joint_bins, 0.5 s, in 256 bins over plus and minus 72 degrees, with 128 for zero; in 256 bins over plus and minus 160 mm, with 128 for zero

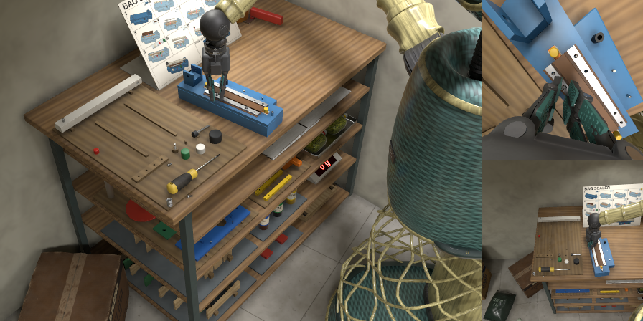R joints 141 55 25 114 -69 -61 -53, 651 -385 83, 0 4 -100, -100 -2 0, 15. Torso joints 578. Base. Camera 601 1130 1276, -1 -71 -70, -100 1 0

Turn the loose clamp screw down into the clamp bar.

122 134 138 127 124 117 29 33 128 128 128 128
